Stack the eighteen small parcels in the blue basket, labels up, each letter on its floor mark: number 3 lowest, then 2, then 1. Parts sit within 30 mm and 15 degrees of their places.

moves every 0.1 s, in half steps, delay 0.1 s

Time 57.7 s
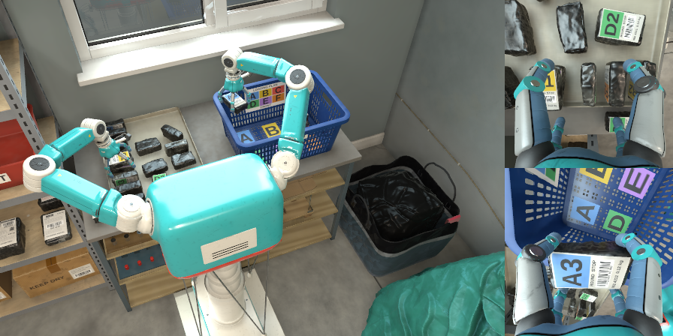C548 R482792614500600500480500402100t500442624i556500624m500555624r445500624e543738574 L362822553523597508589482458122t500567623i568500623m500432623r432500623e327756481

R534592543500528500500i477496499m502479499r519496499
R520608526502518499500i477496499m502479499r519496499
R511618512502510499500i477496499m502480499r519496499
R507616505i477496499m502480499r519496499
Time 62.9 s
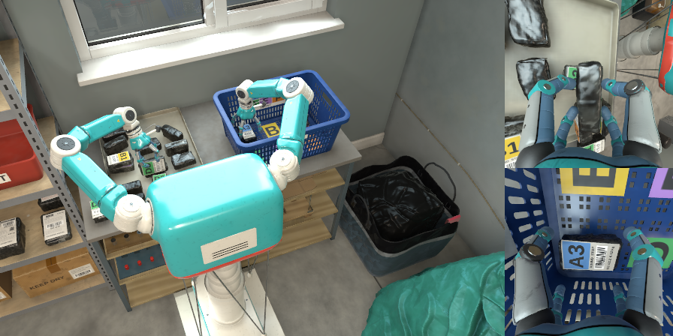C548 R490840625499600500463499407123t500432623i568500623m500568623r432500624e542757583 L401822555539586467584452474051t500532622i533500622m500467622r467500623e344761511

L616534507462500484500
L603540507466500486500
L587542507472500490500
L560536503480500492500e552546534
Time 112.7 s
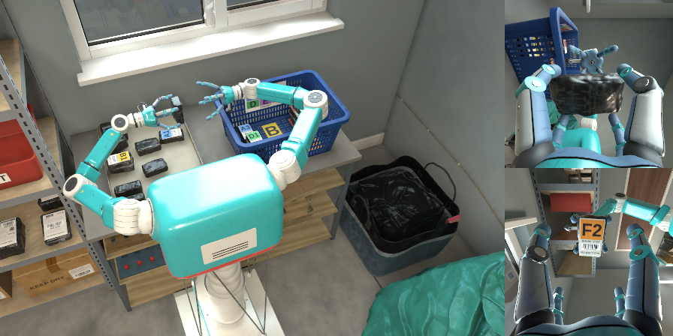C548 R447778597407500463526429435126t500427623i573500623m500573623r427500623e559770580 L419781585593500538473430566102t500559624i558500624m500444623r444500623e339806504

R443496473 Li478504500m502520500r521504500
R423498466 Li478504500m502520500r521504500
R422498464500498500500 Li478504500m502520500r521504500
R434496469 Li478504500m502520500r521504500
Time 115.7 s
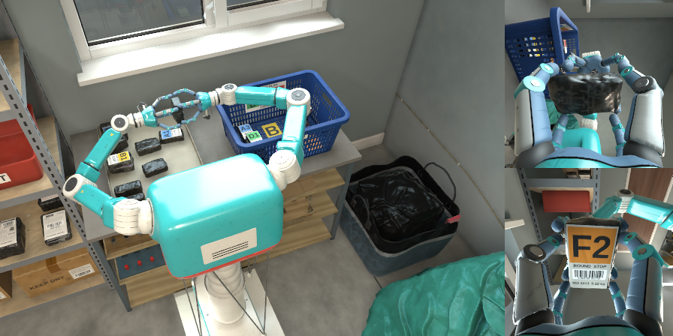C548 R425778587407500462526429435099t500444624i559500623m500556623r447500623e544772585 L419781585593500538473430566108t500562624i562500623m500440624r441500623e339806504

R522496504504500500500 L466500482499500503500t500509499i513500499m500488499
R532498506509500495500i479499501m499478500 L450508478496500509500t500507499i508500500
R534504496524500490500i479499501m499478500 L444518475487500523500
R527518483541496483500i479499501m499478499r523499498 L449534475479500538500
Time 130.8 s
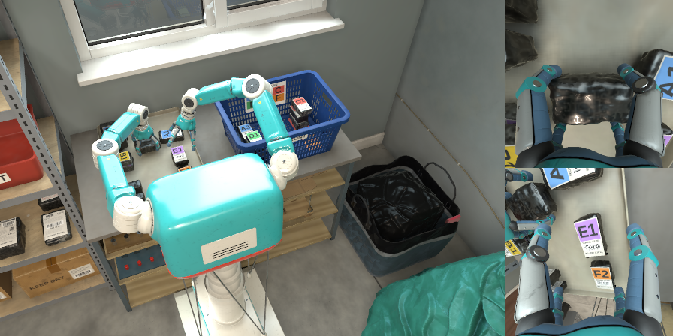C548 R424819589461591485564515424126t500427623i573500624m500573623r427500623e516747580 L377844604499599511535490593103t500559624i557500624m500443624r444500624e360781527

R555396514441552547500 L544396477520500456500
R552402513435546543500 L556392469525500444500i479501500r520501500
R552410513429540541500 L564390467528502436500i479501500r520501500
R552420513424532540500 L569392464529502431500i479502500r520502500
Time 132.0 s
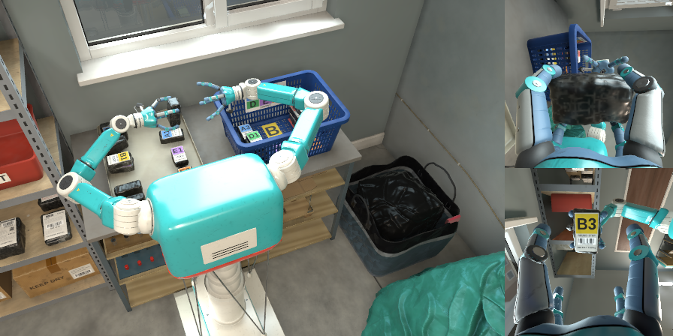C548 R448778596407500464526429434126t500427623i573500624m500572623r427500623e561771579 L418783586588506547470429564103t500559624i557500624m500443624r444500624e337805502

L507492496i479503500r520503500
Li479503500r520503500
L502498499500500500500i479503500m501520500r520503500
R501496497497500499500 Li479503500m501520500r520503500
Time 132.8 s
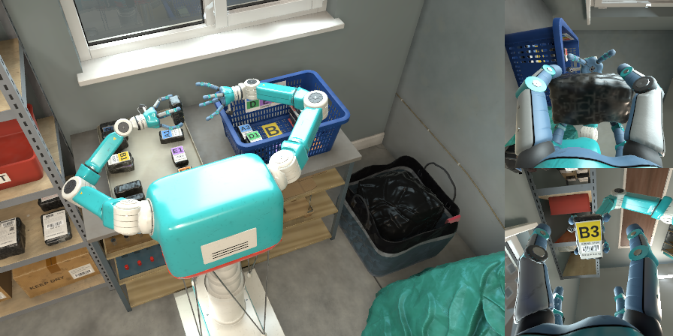C548 R447778596407500463520416450126t500427623i573500624m500572623r427500623e559769580 L420782585588500547467430563103t500559624i557500624m500443624r444500624e338807502

R481496490426500471500 Li479504500m501520500r520504499
R478496489423500468500 Li479504500m501520500r520504499
R478496489420500467500 Li479504500m501520500r520504500
R478496489421500469500 Li479504500m501520500r520504500
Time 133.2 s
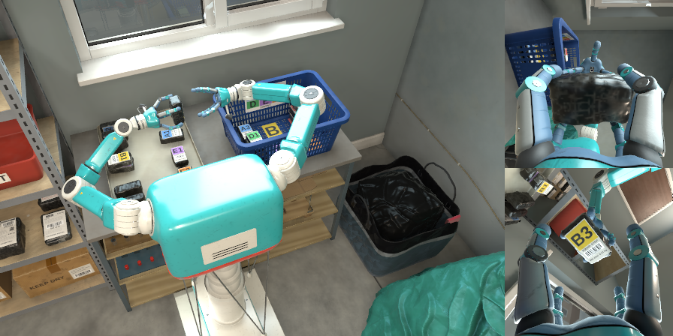C548 R442778594407500463498400505126t500427623i573500624m500572623r427500623e555764580 L420781585588500547467430563103t500559624i557500624m500443624r444500624e338807503

R478496489421498469500 Li479504500m501520500r520504500
R477496487423498468500e475476504 Li479505500m501520500r520505500
R469496484437500474500e471476504 Li479505500m501519500r520505500
R459494478452500482500 Li479505500m501519500r520505500
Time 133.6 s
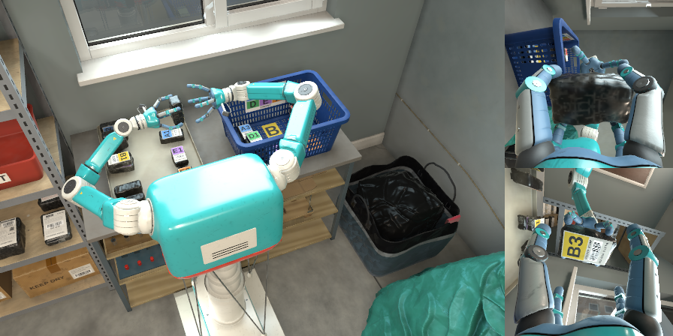C548 R436778591407500462477420556126t500427623i573500624m500572623r427500623e550759581 L420781585588500547467429563103t500559624i557500624m500443624r444500624e338807502

R452496478472500490500 Li479505500m501519500r520505500
R450494478491500496500 Li479505500m501519500r520505500
R463496481 Li479505500m501519500r520505500
R477496487500500500500 Li479505500m501519500r520505500
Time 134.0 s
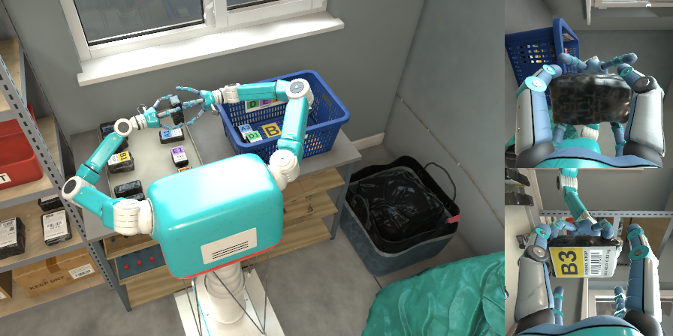C548 R426778587408500462473430566126t500427623i573500624m500572623r427500623e542759583 L420782585588500547467430563103t500559624i557500624m500443624r444500624e338807502

Li479505500m501519500r520505500
R498496496 Lt500488501i479505500m501519500r520505500
Li479505500m501519500r520505500
Li479505500m501519500r520505500
Rt500504500i497500500m500497500r503500500 Li479505500m501518500r520505500
Rt500512500i488500500m500488500r512500500 Li479505500m501518500r520505500
R499496498t500512500 Li478505500m501518500r520505500
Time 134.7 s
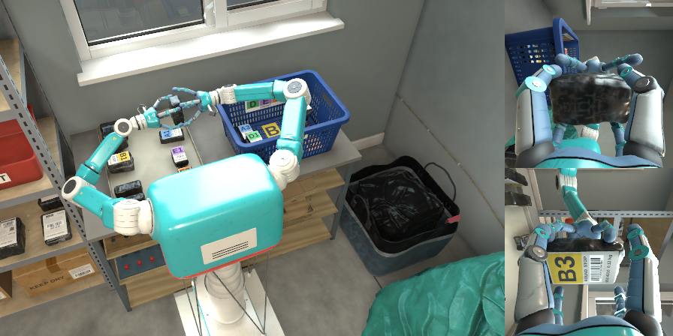C548 R425778586408500462473430566126t500429623i571500624m500570623r429500623e541759583 L420781585588500547467430563102t500559624i557500624m500443624r444500624e338807502

Rt500511500i490500499m500489499r511500499 Li478506500m501518500r520506500
Rt500508500i491500499m500490499r510500499 Li478506500m501518500r520506500
R501498497t500507500i490500499m500490500r510500500 L501496497i478506500m501518500r520506500
Rt500497501i497500501m500496501r503500501 Li478506500m501518500r520506500
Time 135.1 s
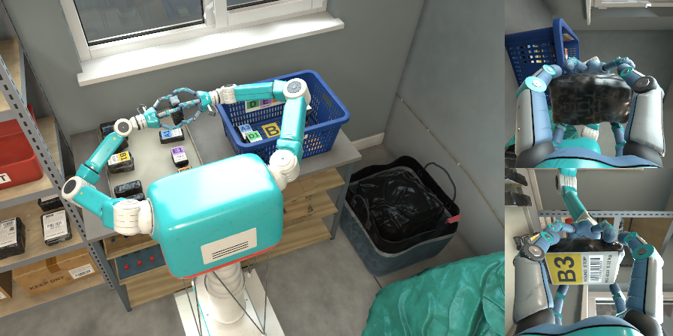C548 R425778586408500462473430566104t500441623i558500623m500558623r443500623e541759583 L420782586588500547467430563102t500559624i557500624m500443624r444500624e338807502

Rt500503502i489500502m500488502r511500502 Li478506500m501518500r520506500
Rt500509503i480500502m500479501r520500501 Li478506500m501518501r520506500
Rt500512501i477500500m500478500r521500500 Li478506500m501518501r520506500
Rt500511501 Li478506500m501518501r520506500
Li478506500m501518500r520506500
Li478506500m501518500r520506500
Rr519499500 Lt500491501i483503500m501514500r516503500
Ri478499500r519499500 L501496497t500497501i493502501m500505501r506502501
R502498499 L498496496t500501500i501500500m500499500r499500500
Lt500502500i502500500m500498500r498500500
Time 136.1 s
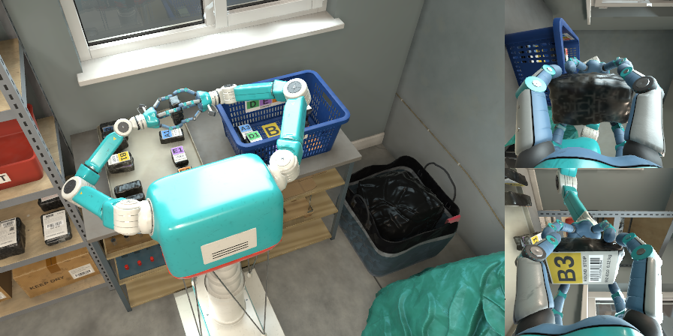C548 R425778586408500462473430566102t500441625i557500624m500556624r445500624e541759583 L420782585588500547467430563104t500560624i558500624m500442624r443500624e338807502

Lt500503500i503500500m500497500r497500500
R507496501 L492496493t500504500i504500500m500496500r496500500
R513496502i478499500m501479500r519499500 L482498487t500511499i512500500m500488500r487500500
R527494508504500498500i478499500m501479500r519499500 L464500474502500504500t500509500r487500500
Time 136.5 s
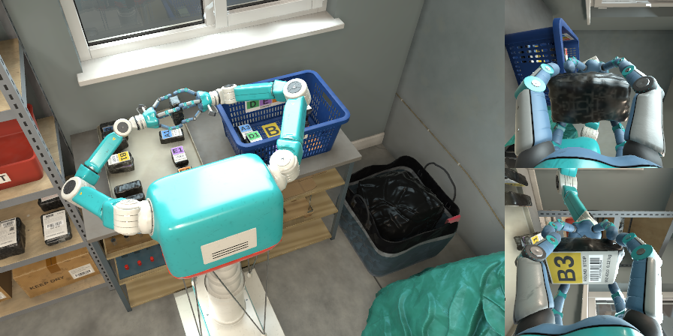C548 R426778587407500462473430566102t500441625i557500624m500556624r445500624e542759583 L418781585588500547467430563113t500564624i562500624m500438624r439500624e337807500

R548494518510500497500i478498500m501479500r519498500 L448500462506500511500t500507499m500492499r490500499
R572492530524500490500i478498500m501480500r519498500 L438506442514502527500
R593492540539496484500i478498500m501480500r519498500 L435514428523506544500i501500500
R605488547555492476500i478498500m502480500r519498500 L438524415531510560500m500499500
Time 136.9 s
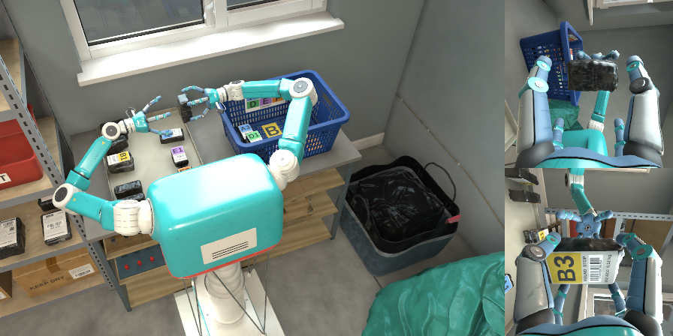C548 R438778592408510462469423556101t500441625i557500624m500556624r445500624e551753578 L406783575588509546478421557126t500573623i572500624m500428623r427500623e329804488

R610490551566488470500i478498500m502479500r519498500e535440459 L443536408538516573500
R608498552569482468500i478498500m502479500r519498500 L444546405538526577500
R606512551567476468500i478498500m502479500r519498500 L444552405535532576500
R601534551561472466500i478498500m502480500r519498500 L447558408532538574500
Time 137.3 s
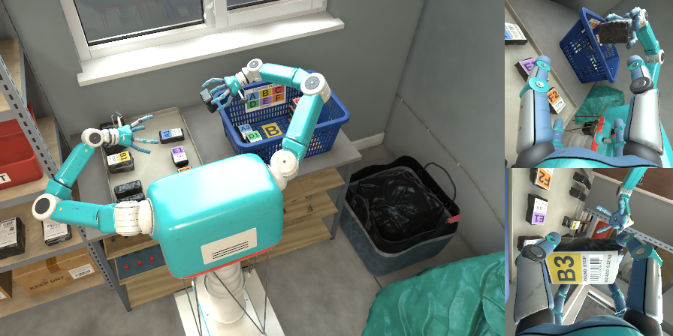C548 R462778604418547466448416511101t500441625i557500624m500556624r445500624e558743571 L393793555580543541532411532126t500573623i573500623m500427623r427500623e322796470

R594554546556470469500i478498500m502480500r519498500 L447564408529544573500
R585568542548470471500i478497500m502480500r519497500 L446568409526550568500
R581580539543470471500i478497500m502479500r519497500 L449572411522552563500
R578584538539468471500i478497500m502479500r519497500e498508505 L454570420516552557500e501468436
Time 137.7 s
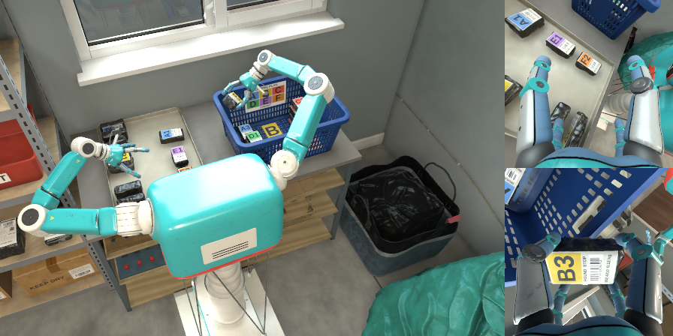C548 R482792614439575475433434467101t500441625i557500624m500556624r445500624e560744571 L381808535561573530578437495126t500573623i573500623m500427623r427500623e320790454

R578584538536466470500i478497500m502479500r519497500 L460566428511548551500
R576584537533464469500i478497500m502479500r519497500 L470552448505536536500
R576586537533464467500i478497500m503479500r519497500 L481534467502524521500
R577586539530462466500i478497500m503480500r519497500 L492516484501512511500
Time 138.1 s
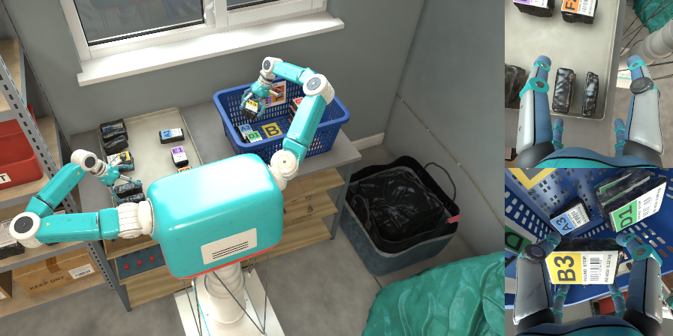C548 R500812623464592485434463435101t500441625i557500624m500556624r445500624e559747573 L373822521542589520588466465126t500573623i573500623m500427623r427500623e320785445

R576584537525460466500i478497500m503480500r519497500
R571578533521464467500i477497500m503480500r519497500e495530516
R563570530518468470500i477497500m503480500r519497500
R548552522513476477500i477496500m503480500r519497500
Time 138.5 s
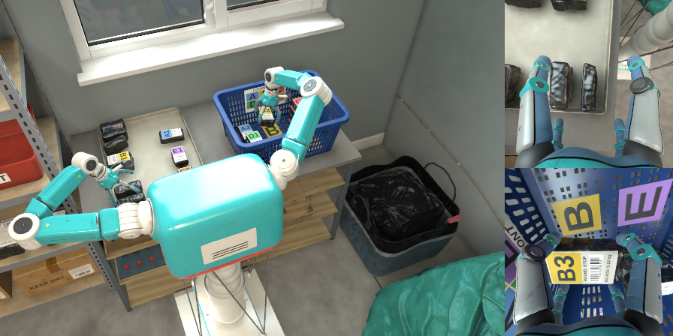C548 R516831632490599496450491414101t500441625i557500624m500556624r445500624e557753576 L372824520540590519587469462126t500573623i573500623m500427623r427500623e320784445

R530532514508484485500i477496500m503480500r519496500
R514514506i477496500m503480500r518496500
Ri477496500m503480500r518496500
Rt501510501i477496500m503480500r518496500
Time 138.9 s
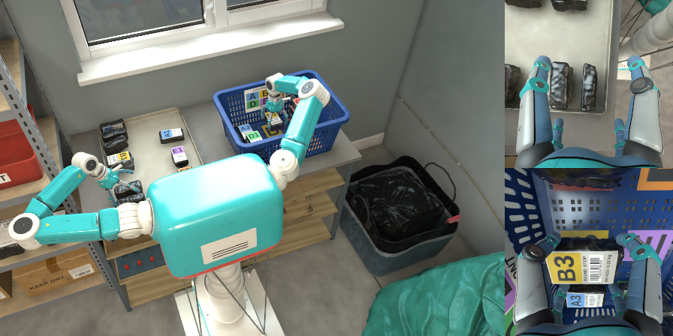C548 R522838635500600500459500409101t500441625i557500624m500556624r445500624e556755577 L372824520540590519587469463126t500573623i573500623m500427623r427500623e320784445

Rt501510501i477496500m503480500r518496500
Rt501510501i477496500m503480500r518496500
Rt501510501i477496500m503480500r518496500
R501504497t501510501i477496500m503480500r518496500 Lt500492500i492500500m500508500r508500500
R501518497501500502500t501510501i477496500m503480500r518496500 L499500498t500487500i488500500m500512500r512500500
R503534496t501510501i476496500m503480500r518496500 Lt500488500r512500500
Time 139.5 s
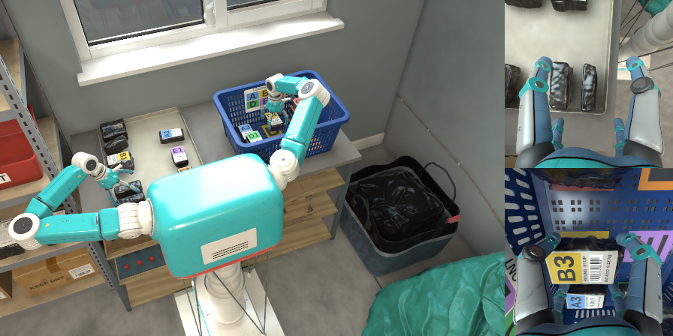C548 R522840634499600500459500409101t500441625i557500624m500556624r445500624e557756577 L372824520540590519587469463118t500566623i566500624m500434624r434500624e320785445

R503546496501498502500t501510501i476496500m503481500r518496500 Lt500491500i491500499m500510499r511500500
R500542496t501510501i477496500m503481500r518496500 Lt500494500i490500500m500510500r511500500
R501526497t501510501i477496500m503481500r518496500 Lt500495500i489500500m500511500r511500500
R501514497t501510501i476496500m503481500r518496500 Lt500495500i489500500m500512500r511500500
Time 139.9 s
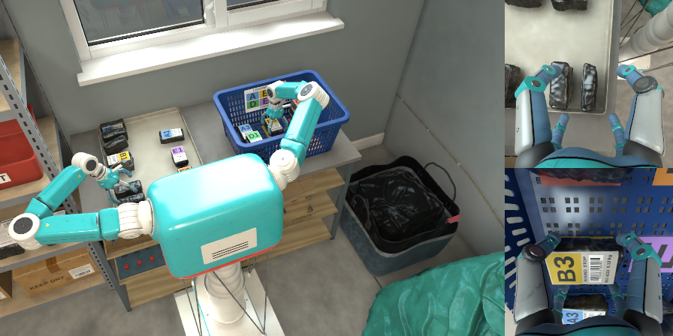C548 R522847634498600501460500408102t500441625i557500624m500556624r445500624e556759579 L372824520540590519587469462096t500556623i554500624m500446623r447500623e320785444

R501514497498500501500t501510501i477496500m503481500r518496500 Lt500494500i489500500m500511500r511500500
Rt501511501i477496500m504481500r517496500 Lt500493500i491500500m500504500r504500500
Rt501511501i477495500m504481500r517495500 Lt500492500i496500500m500505500r505500500
Rt501511501i477495500m504481500r517495500 L501500502t500491500i497500500
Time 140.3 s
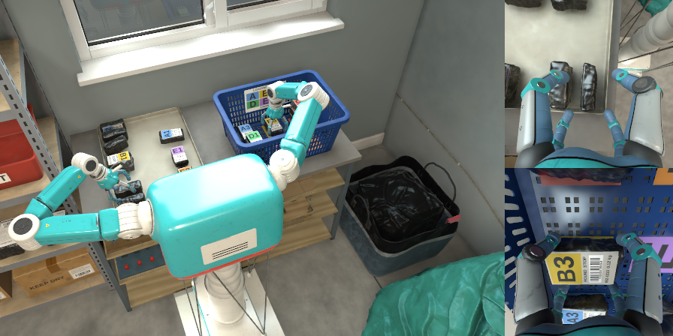C548 R522847634498600501460500409101t500441625i557500624m500556624r445500624e556760579 L372824520540590519587469463080t500548623i544500624m500455623r455500623e320785444

Rt501510501i476495500m504481500r517495500 L500506500500502500500t500501500i496500499m500505499r505500499
Rt501510501i476495500m504481500r517495500 L499524498500504500500t500496499i487500498m500513498r512500498
Rt501511501i476495500m504481500r517495500 L497552499500506500500t500499500i498500500m500502500r502500500
Rt501511501i477495500m504481500r517495500 L496568500500506500500t500491499i493500499m500507499r507500499
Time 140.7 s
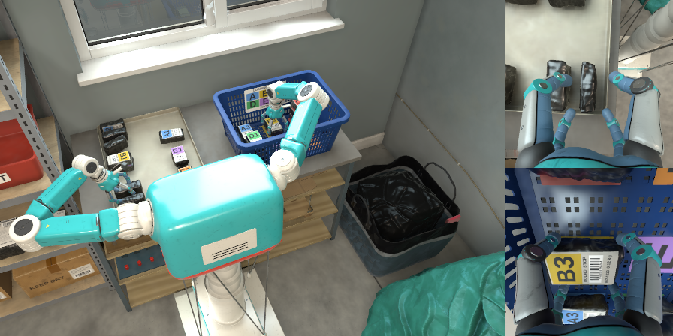C548 R522847634498600501460500408101t500441624i557500624m500556624r445500624e556760579 L371830519541590518586469460066t500544623i536500623m500464622r464500622e321788444

Rt501511501i477495500m504481500r517495500 L495570498498504501500t500498500i506500501m500494501r495500501
Rt501511501i477495500m504481500r517495500 L497556499498504501500
Rt501511501i476495500m504481500r517495500 L500536500500502500500
Rt501511501i476495500m504482500r517495500 L501520502r497500500
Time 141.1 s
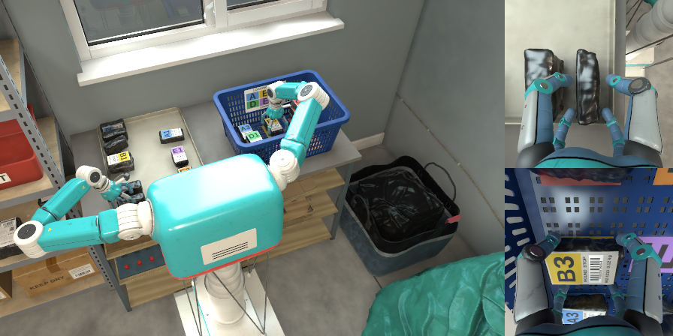C548 R522847634498600501460500409101t500441625i557500624m500556624r445500624e556760579 L371843519541590516585469458069t500541623i541500623m500459623r460500623e321795443

Rt501511501i476495500m504482500r517495500 Lm500499500
Rt501511501i476495500m504482500r517495500
Rt501511501i476495500m504482500r517495500
Rt501511501i476495500m504482500r517495500
Rt501511501i476495500m504482500r517495500
Rt501511501i476495500m504482500r517495500
Rt501511501i476495500m504482500r517495500
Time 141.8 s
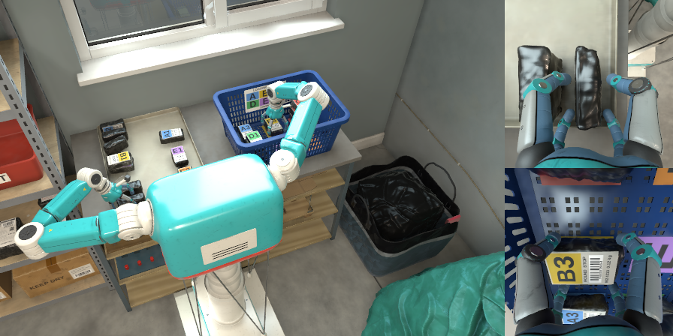C548 R522847634498600501460500409101t500441625i557500624m500556624r445500624e556760579 L371844519541590516585469458070t500542623i542500623m500458623r459500623e321795443

Rt501511501i476495500m504482500r517495500 L499498503
Rt501511501i476494500m505482500r517494500
Rt501511501i476494500m505482500r516494500 L501498502
Rt501511501i476494500m505482500r516494500
Rt501508501i481497501m503486501r513497500 Lt500497500i496500500m500503500r503500500
R501512497t500503501i493498501m501495501r505498501 Lt500488500i488500500m500512500r512500500
Rt500499500i501500500m500501500r499500500 L501500502i488500500m500512500
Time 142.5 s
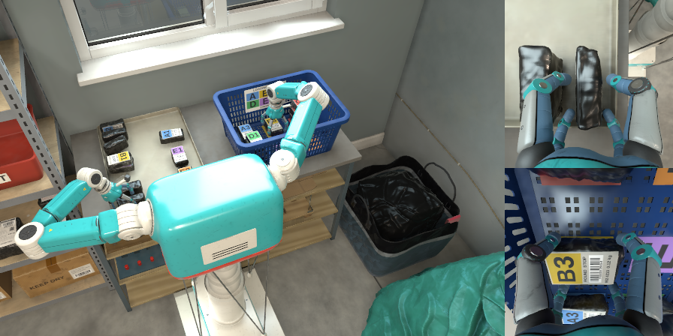C548 R522847634498600501460500409102t500441625i558500624m500556624r445500624e556760579 L371844519541590516585469458064t500538623i538500624m500461623r461500623e321796444

Rt500498500i502500500m500502500r498500500 Lt500494500i494500500m500506500r506500500
R501508497t500497500i503500500m500503500r497500500 Lt500496499i492500498m500507498r507500498
R501494497t500497500i503500500m500504500r496500500 L500494500t500490497i484500495m500515495r515500495
R501480497t500493499i509500500m500509500r490500500 L501484497t500486495i479500492m500520493r520500493
